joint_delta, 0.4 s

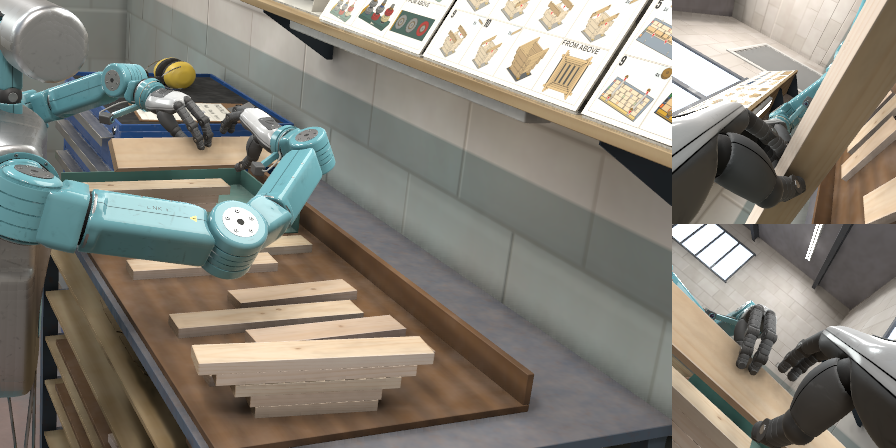R joints 89 11 -57 66 138 -61 -64, 531 108 226, -19 75 -64, -15 62 77, 62, tips 15 8 125, 21 85 125, 4 85 125. L joints 68 70 -35 130 102 -37 -23, 475 146 221, 48 -48 -74, -18 77 -61, 12, tips 15 -30 124, 21 -57 125, 4 -57 126. Torso joints 202. Base. Camera -123 -1660 696, 42 85 -31, 90 -42 10

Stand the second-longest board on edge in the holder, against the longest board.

R510654471599503455542506t500497500i500503500m500503500 L502533548433637402371488t501484495i499511496m500506497 T502 B500500500
